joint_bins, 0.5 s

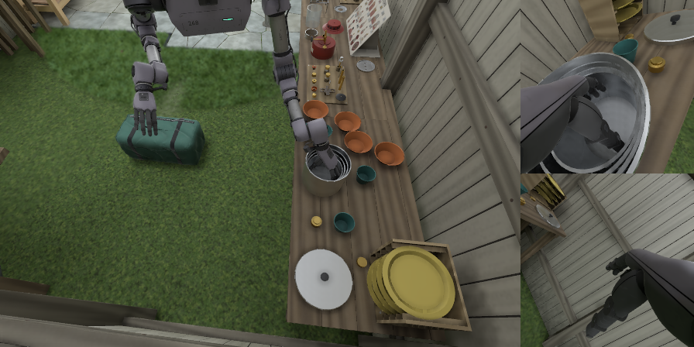R joints -55 14 138 -24 -18 16, 284 -302 1094, 52 -19 -83, 84 26 47, 96, tips 15 -12 123, 26 105 124, 5 106 125, -16 106 122, -40 102 103. L joints 4 9 81 -6 -57 53, 492 368 889, 5 -23 -97, -71 -70 13, 96, tips 15 1 126, 27 -117 117, 5 -117 119, -17 -118 115, -41 -107 100. Torso joints 642. Base. Camera 1019 31 1867, -50 7 -86, 16 99 -2

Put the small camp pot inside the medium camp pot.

128 127 128 130 128 125 255 128 128 128 128 128 128 128 128 128 128 128 128 128 128 128 141 118 113 118 130 129 255 128 128 128 128 128 128 128 127 128 128 128 128 128 128 128 128 128 128 128
